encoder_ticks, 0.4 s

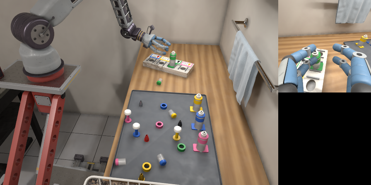R joints 30 60 100 78 -66 65, 614 -509 160, -18 -93 -32, -98 16 9, 39, tips 19 -27 146, 18 28 146, -18 28 146, -18 -28 146. Torso joints 562. Base. Camera -582 -596 739, 78 17 -60, 20 -98 -1
2388,2730,3191,2938,1293,2782,39,19,-27,146,18,28,146,-18,28,146,-18,-28,146,562,0,0,2048

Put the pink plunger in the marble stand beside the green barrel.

2491,2587,3457,2756,1463,2643,41,19,-29,146,18,29,147,-18,28,146,-18,-29,147,562,0,0,2048
